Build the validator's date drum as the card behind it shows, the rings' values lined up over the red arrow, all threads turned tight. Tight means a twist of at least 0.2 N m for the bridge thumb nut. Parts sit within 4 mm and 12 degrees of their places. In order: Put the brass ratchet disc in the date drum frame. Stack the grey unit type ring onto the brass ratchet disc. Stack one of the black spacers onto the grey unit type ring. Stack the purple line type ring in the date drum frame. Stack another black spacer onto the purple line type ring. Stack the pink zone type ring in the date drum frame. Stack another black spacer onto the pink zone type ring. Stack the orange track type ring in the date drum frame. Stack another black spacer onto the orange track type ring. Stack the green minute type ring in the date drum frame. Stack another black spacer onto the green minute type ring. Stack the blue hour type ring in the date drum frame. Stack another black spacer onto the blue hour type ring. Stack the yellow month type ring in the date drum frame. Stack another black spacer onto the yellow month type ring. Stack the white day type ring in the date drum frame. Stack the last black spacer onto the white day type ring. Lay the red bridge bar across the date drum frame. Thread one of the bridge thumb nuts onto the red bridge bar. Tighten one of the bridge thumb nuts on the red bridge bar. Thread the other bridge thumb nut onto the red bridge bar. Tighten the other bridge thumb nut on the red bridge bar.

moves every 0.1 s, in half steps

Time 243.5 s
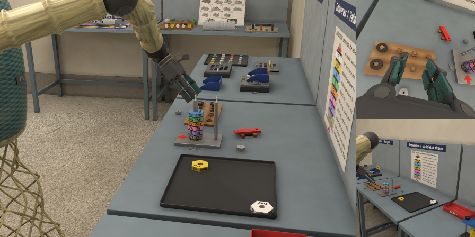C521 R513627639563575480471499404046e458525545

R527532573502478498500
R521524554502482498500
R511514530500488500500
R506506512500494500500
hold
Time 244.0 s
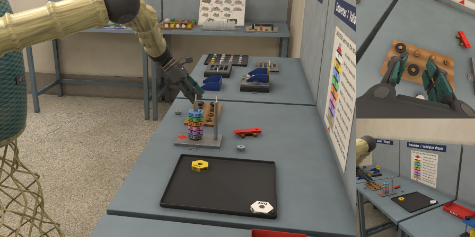C521 R517631649565575487482499402046e458532553

R502500498502498498500
hold
R500500500
R500500500500500500503
R508506498
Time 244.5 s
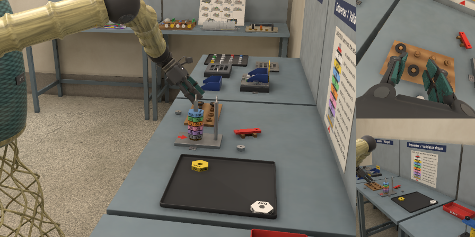C521 R517632649566574488482500402049e458532553

R514512494
R514518494
R512520496
R506520498
R502518500
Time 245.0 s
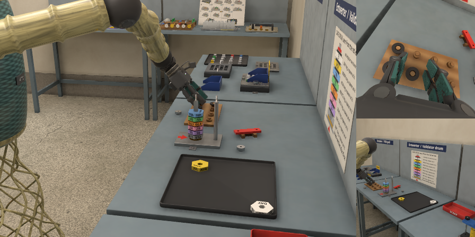C521 R520637648566574488482500402049e459535553

R500512500
R500506500
hold
R498500500500500500479
hold
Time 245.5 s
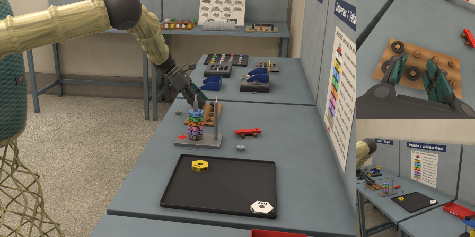C521 R520638648566574488482500402039e459536553

hold
hold
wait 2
R500488500500500500490
R500474498
R498450484e501474474
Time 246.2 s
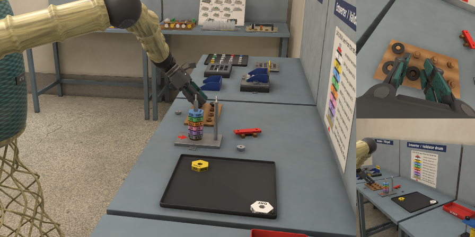C521 R520636648566574488482500402035e458534553

R497430466e501458456
R497420438500502502500e497436434
R494416414e492424416
R492418398500502500500e490428400
R490426390e486434394
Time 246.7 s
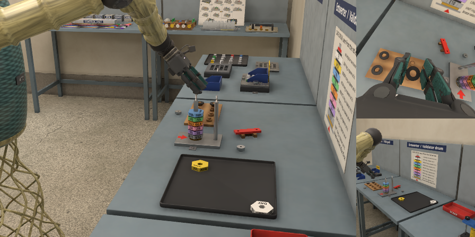C521 R518615630566574488482500402035e457518533

R490432386e482440390
R490436386e476444388
R490444382498502502500e472450389
R492452378e468458387
R494466380e466468389
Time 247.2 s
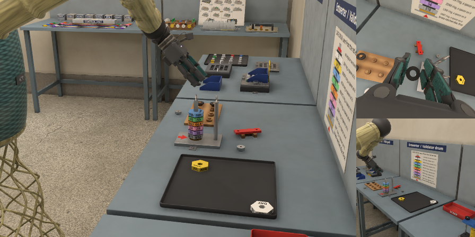C521 R515598599566574488481500402035e451503502

R496482386e468482397
R498494406e474492416
R501506430
R501508460
R502504482
